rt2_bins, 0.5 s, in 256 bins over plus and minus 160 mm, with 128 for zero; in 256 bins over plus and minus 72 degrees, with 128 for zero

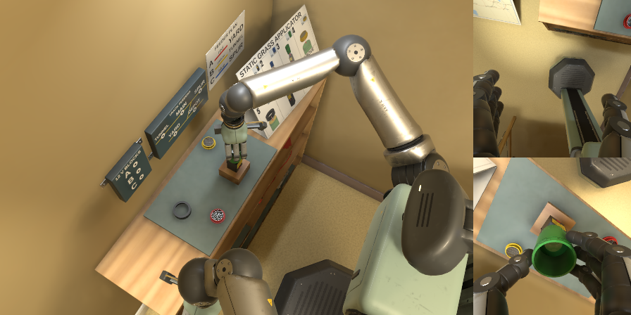R 580 -202 181, 0 0 -100, -56 83 0, 46, tips 0 -30 145, 23 26 146, 0 34 147, -23 23 145. L 409 262 346, 0 0 -100, 0 -100 0, 126, tips 0 76 145, 23 -74 147, 0 -74 147, -23 -74 147. Base. Camera 300 349 1234, 21 -43 -88, -90 -44 0

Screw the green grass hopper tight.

0 127 127 128 128 127 34 192 128 128 128 128 128 128 128 128 128 128 128 128 128 128 128 128 128 128 0 128 128 128 128 128 128 128 128 128 128 128 128 128 128 128
